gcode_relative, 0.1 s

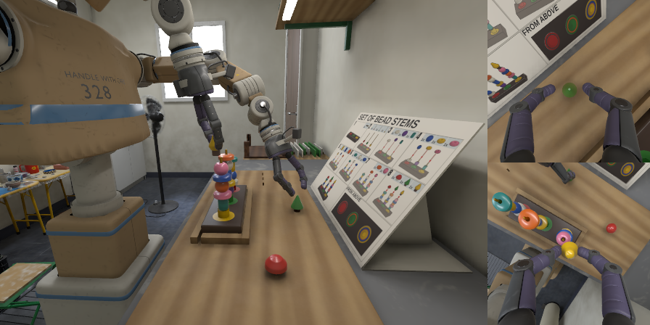R 374 -112 225, 23 12 -97, 46 -89 0, 22, tips 0 -19 146, 0 20 146. L 569 1 81, 42 -35 -84, -65 -76 0, 43, tips 0 30 146, 0 -30 147. Base. Camera 465 -577 300, -6 97 -25, 100 6 -2

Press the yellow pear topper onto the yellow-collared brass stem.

T1 G91 G1 X2.0 Y5.0 Z0.5 A0.0 B0.1 C-0.6 S7.4
T2 G91 G1 X-0.1 Y0.3 Z-0.2 A0.0 B0.0 C0.0 S44.0
